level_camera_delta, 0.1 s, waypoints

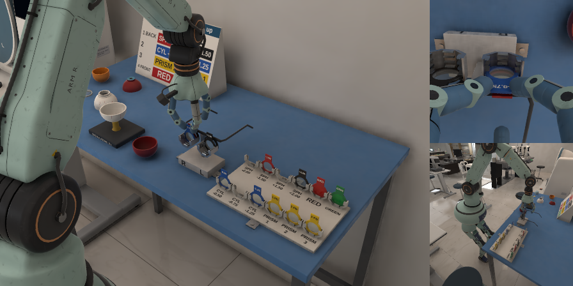R -73 583 928, 1 100 1, -39 -1 92, 43, tips 0 -18 147, 14 9 146, -47 27 147. Base. Camera 688, -1 57 82, 100 2 0

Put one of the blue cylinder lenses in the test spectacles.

R500500500502501499513t500488497i507504498m500500500 B500500500
